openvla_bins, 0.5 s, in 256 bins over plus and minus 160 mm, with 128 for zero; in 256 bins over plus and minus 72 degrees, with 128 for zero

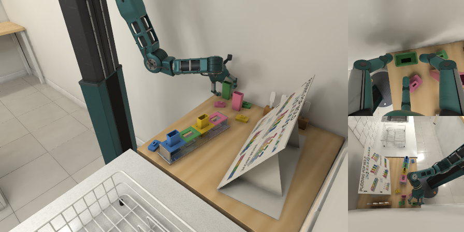R 250 -144 1145, 44 49 75, 21 76 -62, 69, tips 0 -43 153, 37 22 153, -37 21 153. Base. Camera 1549, -5 -81 -59

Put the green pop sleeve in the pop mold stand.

128 129 128 128 128 128 94 128 133 128 124 125 128 132 125 128 128 128 128
